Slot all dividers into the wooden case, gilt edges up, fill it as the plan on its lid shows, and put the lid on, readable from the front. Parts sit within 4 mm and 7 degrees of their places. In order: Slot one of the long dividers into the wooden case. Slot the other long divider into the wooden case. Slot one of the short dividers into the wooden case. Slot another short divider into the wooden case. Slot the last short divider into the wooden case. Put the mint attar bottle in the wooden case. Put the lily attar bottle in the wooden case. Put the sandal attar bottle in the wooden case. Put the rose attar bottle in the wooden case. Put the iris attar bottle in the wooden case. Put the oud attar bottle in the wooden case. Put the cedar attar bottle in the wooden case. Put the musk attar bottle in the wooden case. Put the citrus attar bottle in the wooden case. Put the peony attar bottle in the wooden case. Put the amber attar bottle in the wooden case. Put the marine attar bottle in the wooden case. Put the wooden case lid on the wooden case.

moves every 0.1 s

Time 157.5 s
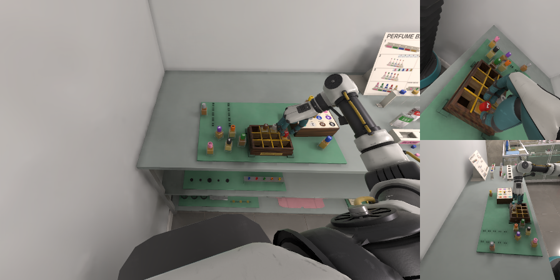C554 R581638362497600502400497502022t515528624i523565626m506566625r490541562l478540557e604593284

R488477501499507500500r500500502l500500502
R475480502499511500500r500500502
R461484503499512499500r500500502l501500501
R450489505500512500500l501500501
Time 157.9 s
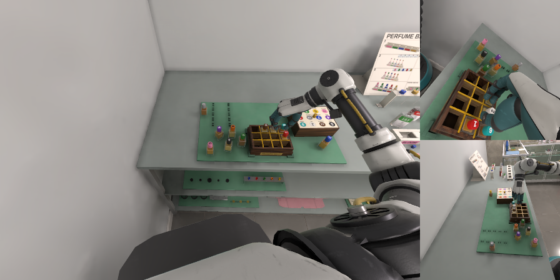C554 R570631363498600501401498516022t515528624i523565626m506566625r490541565l478540558e605592284

R445493506500512500500
R444496506500513500500r500499501
R444499506499513499500l500499501
R444500506499513499500
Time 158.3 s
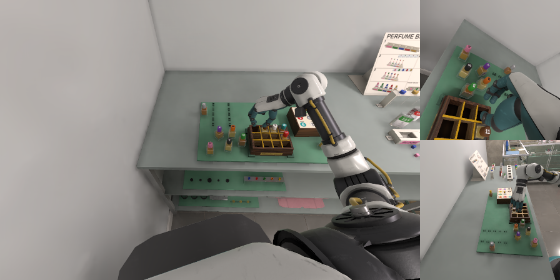C554 R551630365499600501405498530022t515528624i523565626m506566625r490540566l478539559e593605286

R443502506500512500500
R444503505500512500500
R445504505500512499500
R447506505500513499500
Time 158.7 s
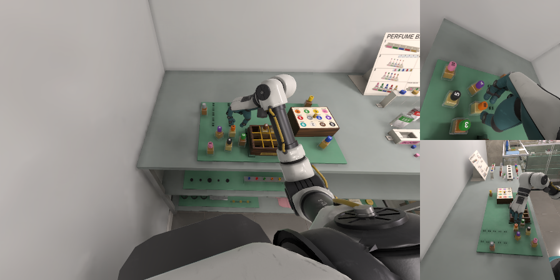C554 R527632368499600500412499548022t515528624i523565626m506566625r490540566l478539560e567619290

R452506505500513499500
R462507503500512499500
R473507502500511499500
R484506500500508499500
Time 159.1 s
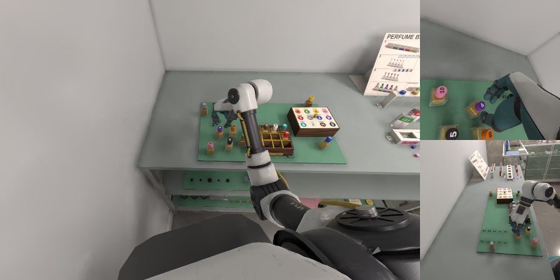C554 R514636370500600499421500561022t515528624i523565626m506566625r490540566l478539560e544624289

hold
hold
hold
hold
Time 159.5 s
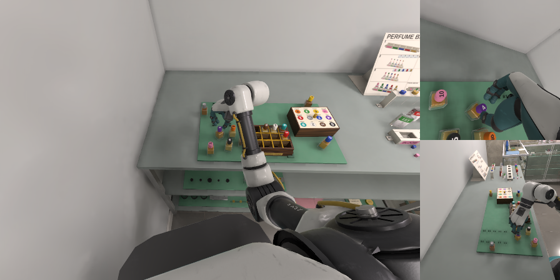C554 R513636370500600499422500563022t515528624i523565626m506566625r490540566l478539560e540624288

R500504500501501500500t500497500i500503500m500502500
R500511500
R500516499501501500500t500498500
R500515499
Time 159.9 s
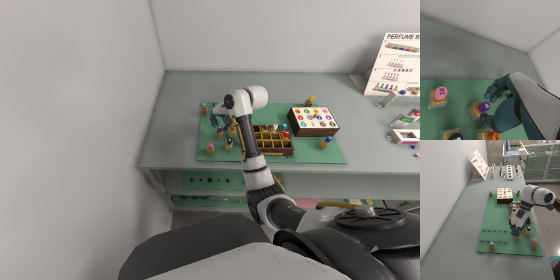C554 R513641371500600500423500564027t515526624i523568626m506568625r490540566l478539560e541625286

R499509499
R499503499
hold
hold
Rt500506500i500494500m500495500
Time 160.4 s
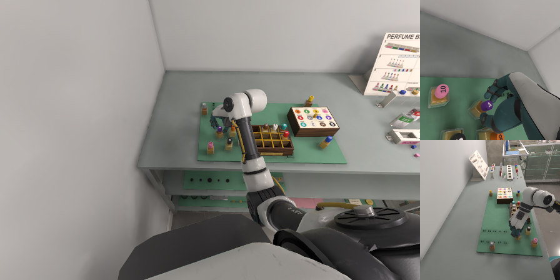C554 R513643371500600500423500564027t515526624i523568626m506567625r490540566l478539560e541626285

hold
Rt500505500i500493499m500495500
Rt500505500i500493499m500495500
Rt500504500i500494500m500495500
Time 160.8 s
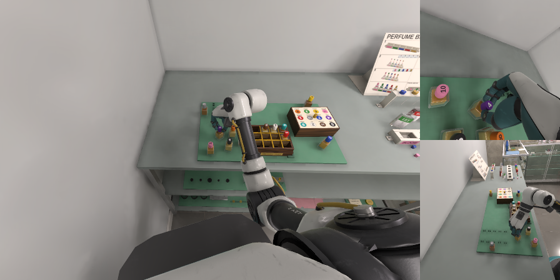C554 R513643371500600500423500564013t515532625i524560626m506561625r490540566l478539560e541626285

Rt500499500i500501500m500495500
Rt500503499i500498499m500499499
Rt501508498i499496499m500498499r500500499l501500499
Rt501512497i499494499r500500497l501500497
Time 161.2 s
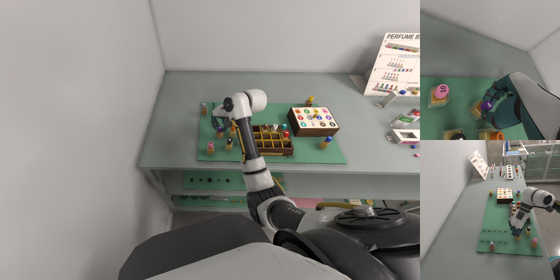C554 R513643371500600500423500564012t515532625i524560626m506560625r490540565l479539559e541626285

Rt501510497m500497498
Ri499494498m500496498r500500497l501501497
R499498499r500500497l501501497
R499493499
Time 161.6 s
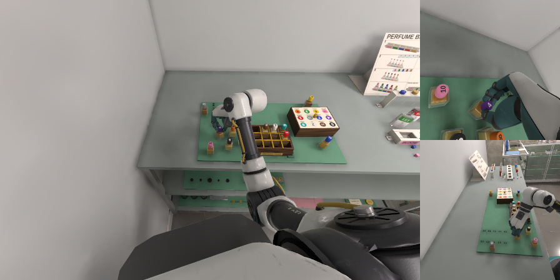C554 R513643371500600500423500564011t515533624i524559626m506559625r490540561l479540555e541626285

R499485499r500500497l500500498
R499475499
R499467499r500501497l500501498
R502463499500504500500t501510497
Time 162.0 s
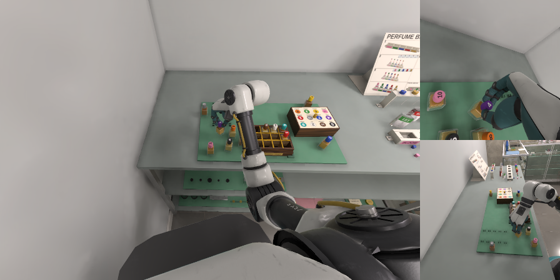C554 R513633371500600501423499564011t515533624i524559626m506559625r490540558l479540553e540624288

R507462498500509500500t501512497i499494498m499495498r500501498l500501498
R517466495500514500500i499493498r500501498
R530472492501517500500r500501499l500501499
R543482490501518499500m500495498r500501499
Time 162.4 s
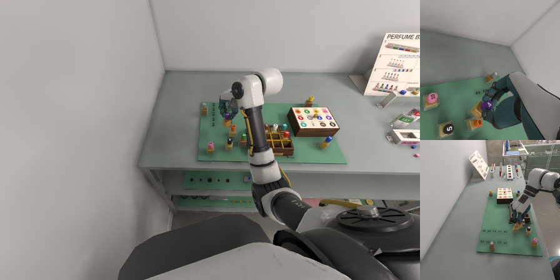C554 R520623369500600501435499576010t514534624i525559626m506559625r490541557l478541551e545623290

R550491489500518499500t502512496i498492497r500502499
R553499489500519500500
R552507489501519500500
R546512489501518500500
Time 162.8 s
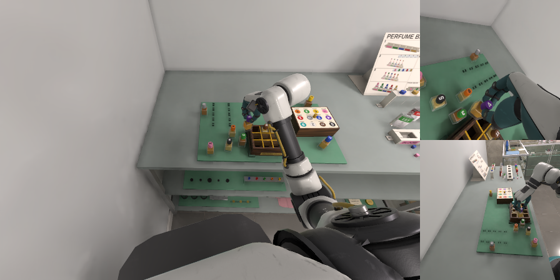C554 R542623365501600502458499591010t514534624i524559626m506559625r490543556l478542551e570622283

R538514490501518500500
R527514493501517500500
R514513496501514500500
R505509498500510500500
